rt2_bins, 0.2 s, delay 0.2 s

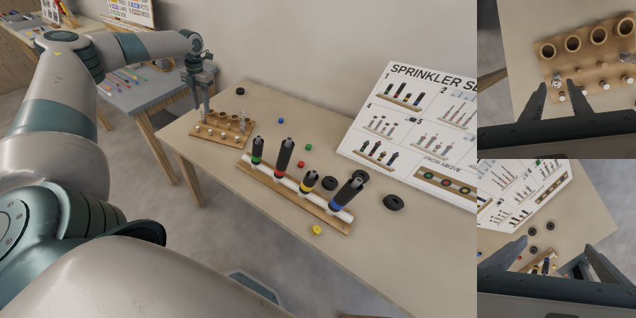R 603 -346 419, 0 0 -100, -83 -55 0, 128. L 653 513 100, -1 -1 -100, 0 -100 1, 46. Base. Camera 123 38 569, 56 30 -77, 48 -88 0

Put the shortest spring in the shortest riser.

0 128 128 128 128 128 128 0 128 128 128 128 128 128 164 128 128 128
